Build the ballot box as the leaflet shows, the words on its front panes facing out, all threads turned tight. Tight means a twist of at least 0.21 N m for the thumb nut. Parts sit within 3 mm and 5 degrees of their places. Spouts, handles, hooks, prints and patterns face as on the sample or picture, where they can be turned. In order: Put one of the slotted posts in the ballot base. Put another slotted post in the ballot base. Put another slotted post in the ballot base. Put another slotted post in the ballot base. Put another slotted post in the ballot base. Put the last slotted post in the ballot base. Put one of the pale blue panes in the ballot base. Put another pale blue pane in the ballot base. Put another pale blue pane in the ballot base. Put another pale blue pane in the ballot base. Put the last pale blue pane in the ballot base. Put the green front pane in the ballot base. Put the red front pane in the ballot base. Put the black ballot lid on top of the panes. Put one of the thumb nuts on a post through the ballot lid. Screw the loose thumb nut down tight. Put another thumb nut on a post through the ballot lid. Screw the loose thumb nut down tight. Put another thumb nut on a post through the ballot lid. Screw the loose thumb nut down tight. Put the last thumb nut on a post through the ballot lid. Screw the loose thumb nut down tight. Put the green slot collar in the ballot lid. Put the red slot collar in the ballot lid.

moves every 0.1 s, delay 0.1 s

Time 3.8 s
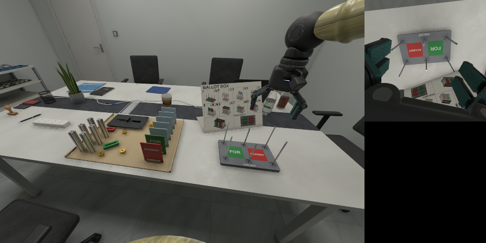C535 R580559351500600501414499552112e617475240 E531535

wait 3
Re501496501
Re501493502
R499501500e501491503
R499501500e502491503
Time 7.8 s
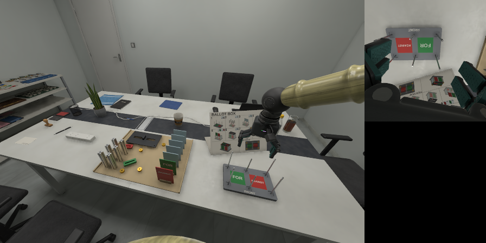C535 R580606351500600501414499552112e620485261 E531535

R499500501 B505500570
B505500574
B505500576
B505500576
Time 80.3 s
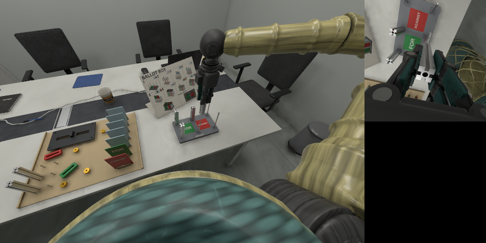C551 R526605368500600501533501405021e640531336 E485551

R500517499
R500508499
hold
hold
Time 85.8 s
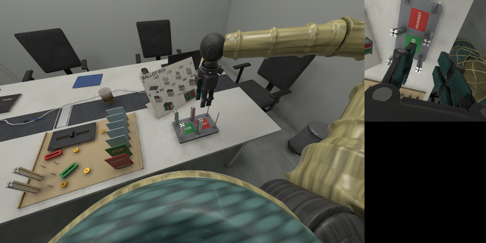C551 R524601369499600502532502405043e639530336 E485551

R467490510500502499500e469482520
R457497513500504499500
R451500514500505500500
R449500515500506500500e451484527
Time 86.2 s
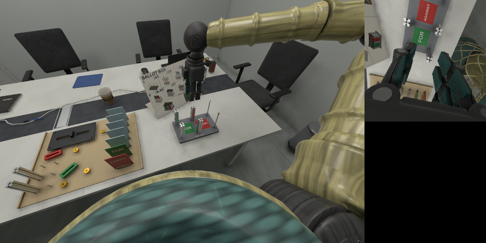C551 R507598374500600501527501404043e622521346 E485551

R449500515500507501500e451488525
R449500515500507501500e450490523
R449501515500506500500e449491521
R448501515501506500500e449493518
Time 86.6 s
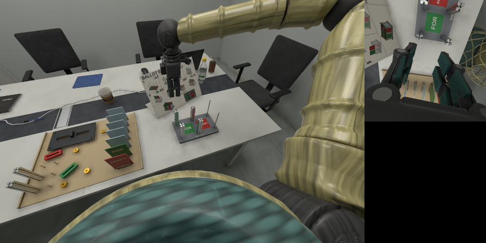C551 R485598381500600500517500402043e599517357 E485551

R448500515501507501500e450495516
R449500515501507501500e450497514
R449500515501507501500e449498512
R449501515500507500500e450500510
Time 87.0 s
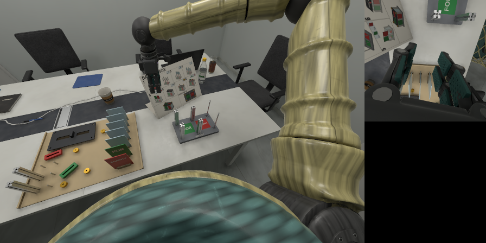C551 R462598387500600501507501400043e577515363 E485551

R449500515500507500500e449501509
R449500515501506501500e449503507
R449500515501506501500e450505505
R449500516501507501500e449506503
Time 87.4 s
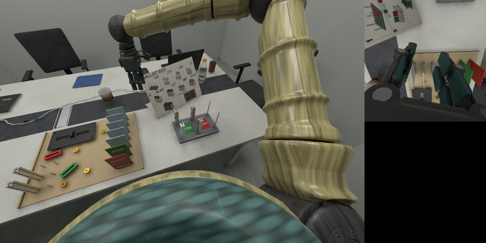C551 R440598394500600500497500400043e554516366 E485551

R449500516501507501500e448508502
R448501515501507500500e448510500
R449500516501507500500e447511498
R450500516501506501500e448513496
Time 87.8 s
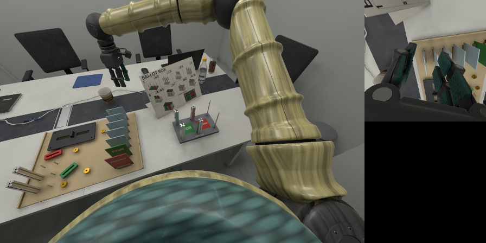C551 R417598401501600500487500401043e530521367 E485551

R455500514501504501500e453513494
R461500512501503501500e458513494
R472500509
R483500506
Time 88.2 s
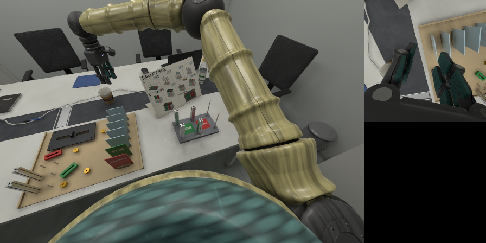C551 R400598406500600500482500402043e512526364 E485551

R494500503
hold
hold
hold
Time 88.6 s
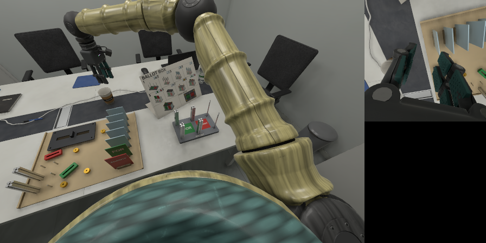C551 R399598406500600500482500402043e510526364 E485551

hold
hold
hold
R501500501
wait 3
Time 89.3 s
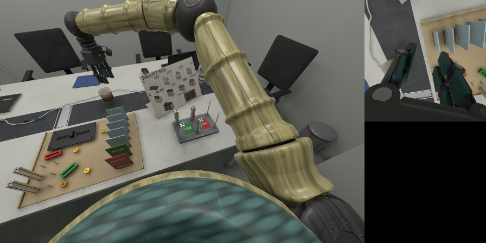C551 R399598407500600500482500402043e510526364 E485551

B499500503
B497500512
B495500525
R498499498 B493500539
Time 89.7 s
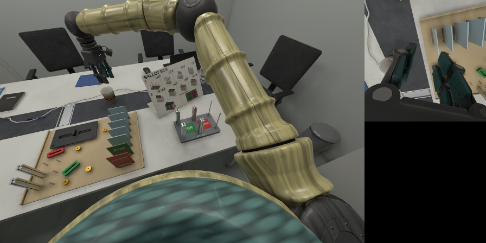C551 R399598407499600500482500402043e510526364 E485551

R497500498 B490500551
B488499560
R499499498 B486499567
B485499571
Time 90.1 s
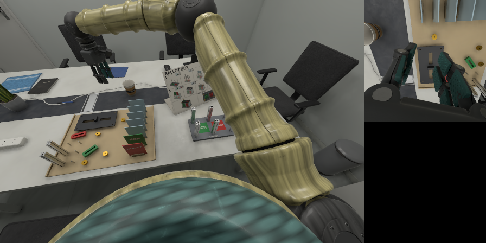C551 R398598406500600500482500402043e510526363 E485551

R499500499 B485499574
B486499573
B486499570
B487499564
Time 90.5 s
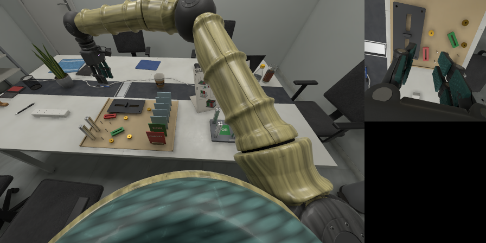C551 R398598406500600500482500402043e510526363 E485551

B488499558
R501499500 B490499547
B493500535
R502500502 B496500521
